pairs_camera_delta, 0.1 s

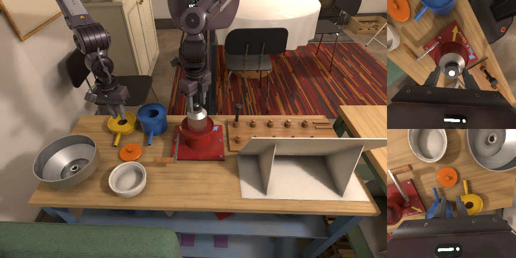R -279 -50 805, 4 71 70, -98 -11 17, 22. L 11 -88 792, 4 71 70, 69 -53 49, 55. Base. Camera 691, -4 -71 -70

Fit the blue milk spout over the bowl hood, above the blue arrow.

R: position x=+11 y=-3 z=+9 | L: position x=+2 y=-9 z=-9 rotation rx=+0.0 ry=-0.7 rz=-0.8 | base forward=+0 left=+0 turn_left=+0.0
